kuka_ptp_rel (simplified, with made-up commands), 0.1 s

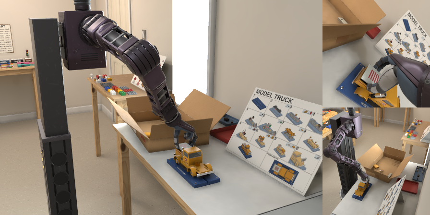R joints 38 80 -95 117 -7 -37 95, 339 -320 84, 1 -2 -100, 100 2 1, 42, tips 13 12 104, 20 66 105, 6 67 106, -9 35 47, -18 35 43. Torso joints 808. Base. Camera -213 -1349 575, 39 88 -28, 91 -41 -1

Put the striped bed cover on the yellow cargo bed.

PTP_REL {A1 -0.22, A2 -0.09, A3 0.01, A4 -0.26, A5 -0.38, A6 0.14, A7 0.32}
GRIP(27.6)
